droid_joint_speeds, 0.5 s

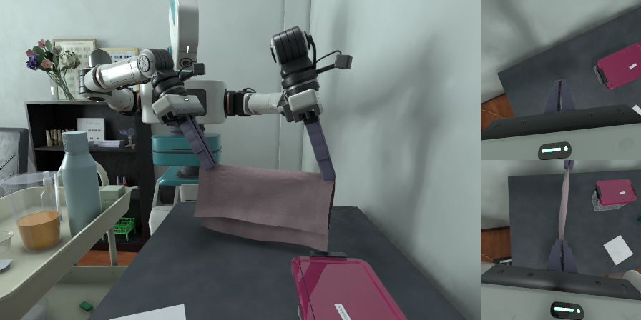R joints 100 -6 -88 53 -74 67 -15, 554 181 931, 14 48 -87, 96 -28 0, 4. L joints 89 34 -61 53 50 -110 -99, 619 432 931, 10 33 -94, 96 -28 1, 4. Torso joints 238. Camera 1139 282 1072, -97 -5 -22, -5 100 1

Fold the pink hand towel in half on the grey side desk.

[-0.03, 0.01, -0.02, 0.04, -0.02, -0.04, 0.02, 1.00, -0.03, -0.02, -0.01, -0.03, -0.01, 0.01, 0.01, 1.00, 0.000]
